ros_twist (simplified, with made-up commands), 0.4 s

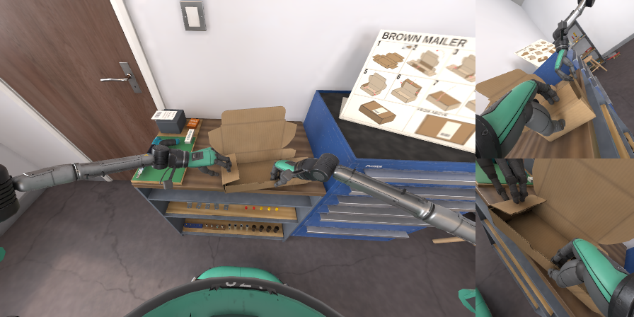R 449 -122 818, -11 18 -98, 90 43 -3, 0, tips 16 39 123, 21 52 125, 4 50 124, -12 46 120, -28 50 109. L 468 86 853, 16 -52 -84, -16 82 -54, 40, tips 15 -19 125, 24 -73 125, 6 -75 126, -10 -41 66, -21 -39 60. Base. Head 3 45. Camera 110 4 1350, 65 4 -76, 5 -100 0

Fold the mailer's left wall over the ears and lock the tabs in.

right_twist: {linear: {x: 0.000, y: 0.000, z: 0.000}, angular: {x: 0.00, y: 0.00, z: 0.00}}
right_gripper: {position: 0.000}
right_thumb: {thumb_x: 0.000, thumb_y: 0.000, thumb_z: 0.000}
right_index: {index_x: 0.000, index_y: 0.000, index_z: 0.000}
right_middle: {middle_x: 0.000, middle_y: 0.000, middle_z: 0.000}
right_ring: {ring_x: 0.000, ring_y: 0.000, ring_z: 0.000}
right_little: {little_x: 0.000, little_y: 0.000, little_z: 0.000}
left_twist: {linear: {x: 0.000, y: -0.002, z: -0.003}, angular: {x: 0.03, y: 0.01, z: 0.01}}
left_gripper: {position: 0.041}
left_thumb: {thumb_x: 0.000, thumb_y: 0.000, thumb_z: 0.000}
left_index: {index_x: 0.000, index_y: -0.002, index_z: 0.000}
left_middle: {middle_x: 0.000, middle_y: 0.000, middle_z: 0.000}
left_ring: {ring_x: 0.000, ring_y: 0.000, ring_z: 0.000}
left_little: {little_x: 0.000, little_y: 0.000, little_z: 0.000}
cmd_vel: {linear: {x: 0.000, y: 0.000}, angular: {z: 0.000}}
head: {pan: 0.00, tilt: 0.00}
